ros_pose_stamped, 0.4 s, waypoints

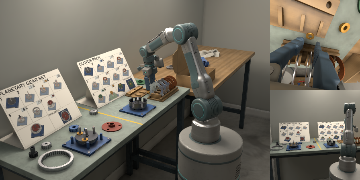R 486 -266 50, -7 -14 -99, -5 -99 15, 34. Base. Camera -450 1593 838, 46 -81 -36, -87 -49 -2
pose: {position: {x: 0.4855, y: -0.2663, z: 0.0498}, orientation: {x: 0.996, y: -0.027, z: -0.035, w: 0.073}}
gripper: {position: 0.0344}
base: {forward: 0.0000, left: 0.0000, turn_left: 0.000}

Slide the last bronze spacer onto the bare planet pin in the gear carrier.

pose: {position: {x: 0.4870, y: -0.2651, z: 0.0355}, orientation: {x: 0.997, y: -0.024, z: -0.029, w: 0.073}}
base: {forward: 0.0000, left: -0.0002, turn_left: 0.000}
